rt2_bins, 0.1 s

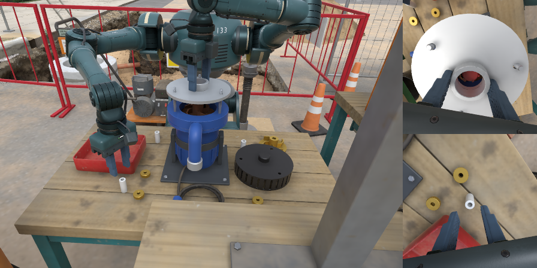R 579 -208 809, 0 -1 -100, 87 -50 0, 35. L 435 -3 1002, -1 -1 -100, -87 50 0, 56. Base. Camera 1110 24 1260, -85 -2 -53, -4 100 3

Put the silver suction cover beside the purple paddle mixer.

0 128 128 128 128 128 128 175 128 128 136 128 128 128 149 128 128 128
